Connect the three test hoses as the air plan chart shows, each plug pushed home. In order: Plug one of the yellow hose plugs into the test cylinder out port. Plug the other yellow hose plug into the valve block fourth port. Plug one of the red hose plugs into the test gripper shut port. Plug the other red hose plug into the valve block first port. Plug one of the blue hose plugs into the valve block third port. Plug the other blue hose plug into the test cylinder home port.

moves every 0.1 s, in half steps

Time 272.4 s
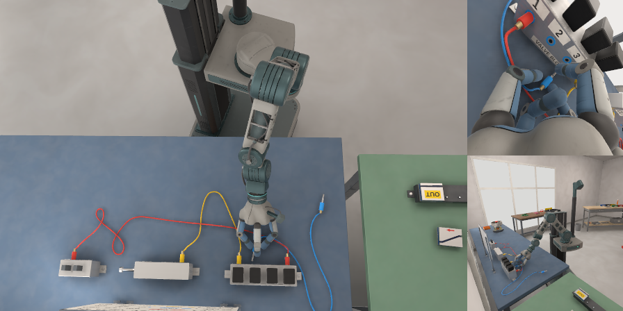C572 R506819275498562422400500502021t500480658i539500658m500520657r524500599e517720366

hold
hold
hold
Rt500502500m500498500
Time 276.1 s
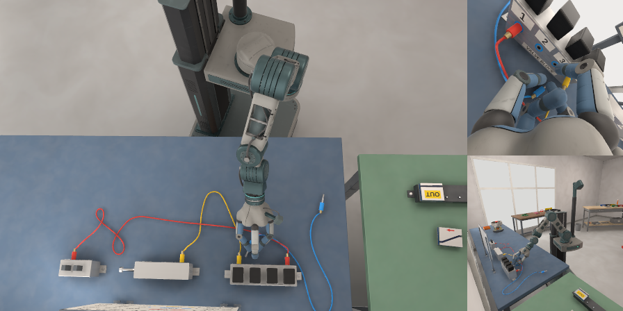C572 R504812273498562422400500502006t500490657i539500658m500516659r524500599e517717368

Ri488500500m500494498
hold
hold
hold
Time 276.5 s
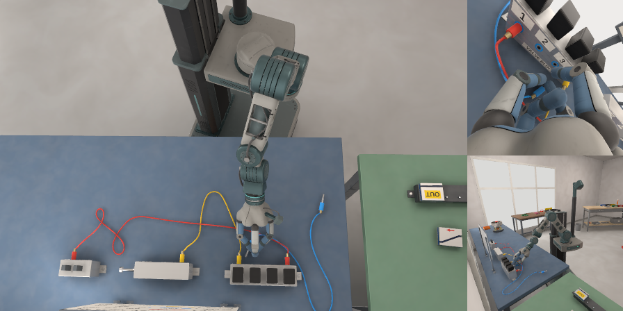C572 R504812273498562422400500502001t500490657i527500658m500510658r524500599e517717368

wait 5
R500502500
hold
R500502500
R501500498
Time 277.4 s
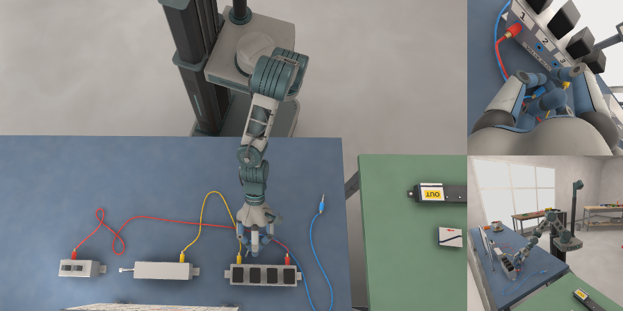C572 R504812273498562422400500502001t500490657i527500658m500510657r524500599e517717368

R500500493
R501500488
R500500486
R500500486
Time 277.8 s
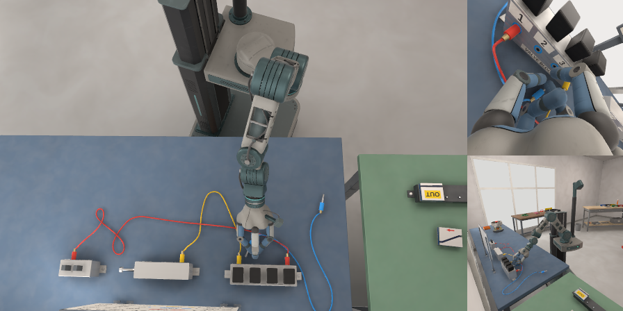C572 R504813270499562422400500502001t500490657i527500658m500510657r524500599e517718367

hold
hold
hold
Rt500490500m500510500
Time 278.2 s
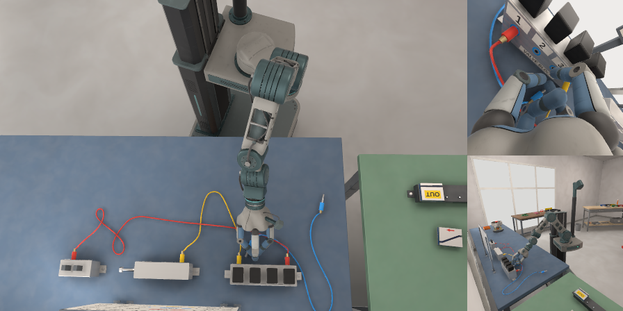C572 R504813269498562422400500502001t500490657i527500658m500510657r524500599e517718366

hold
hold
hold
hold
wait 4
